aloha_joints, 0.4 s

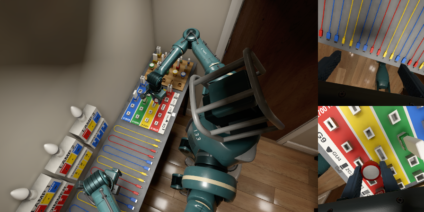R joints 95 56 -102 124 88 -82 2, 366 -205 99, -1 0 -100, 91 -40 0, 33. L joints -26 126 29 113 119 -76 37, 394 314 234, 0 0 -100, 0 -100 0, 110. Torso joints 417. Base. Camera 169 322 1045, 16 -46 -87, -96 -27 -4
[-0.453, 2.193, 0.503, 1.980, 2.074, -1.331, 0.641, 1.00, 1.650, 0.969, -1.787, 2.169, 1.528, -1.426, 0.043, 0.30, 0.417, 0.000, 0.000, 0.000]

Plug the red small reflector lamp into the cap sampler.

[-0.453, 2.194, 0.503, 1.981, 2.074, -1.331, 0.642, 1.00, 1.606, 0.840, -1.789, 2.242, 1.470, -1.404, -0.009, 0.00, 0.417, 0.000, 0.000, 0.000]
